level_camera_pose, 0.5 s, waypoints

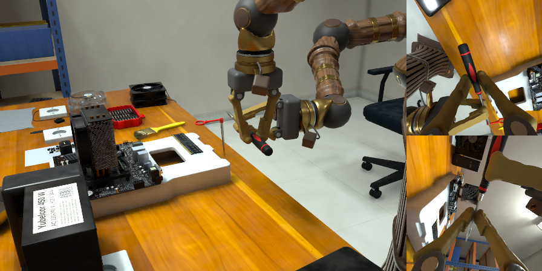R 66 293 763, -97 0 -24, 0 -100 0, 3. L 84 285 682, 0 100 -1, -97 0 -25, 14. Camera 1193, -1 39 92, 100 3 0
R516573441403500476500400500003 L521571421500600499403500475014

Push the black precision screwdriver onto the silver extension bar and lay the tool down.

R517573439403500475500400500000 L521571419500600500403500475000
